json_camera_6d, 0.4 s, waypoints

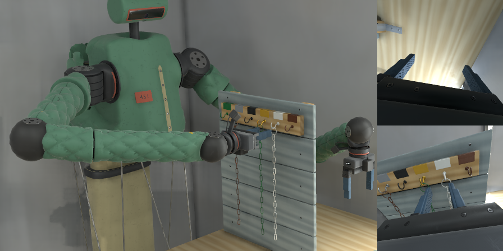R 224 22 1922, 75 -19 63, 66 14 -74, 38. L 569 217 2104, 5 97 23, 77 -19 60, 110. Camera 1708, -5 -97 -23
{"right": {"position": [0.224, 0.022, 1.922], "rotation": [-0.052, -0.971, -0.234, 0.657, 0.143, -0.740], "gripper": 0.038}, "left": {"position": [0.569, 0.217, 2.104], "rotation": [-0.630, -0.150, 0.762, 0.775, -0.186, 0.604], "gripper": 0.110}}

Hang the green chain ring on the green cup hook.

{"right": {"position": [0.200, 0.018, 1.948], "rotation": [-0.051, -0.970, -0.236, 0.731, 0.125, -0.671], "gripper": 0.038}, "left": {"position": [0.569, 0.218, 2.105], "rotation": [-0.630, -0.149, 0.762, 0.775, -0.186, 0.604], "gripper": 0.110}}
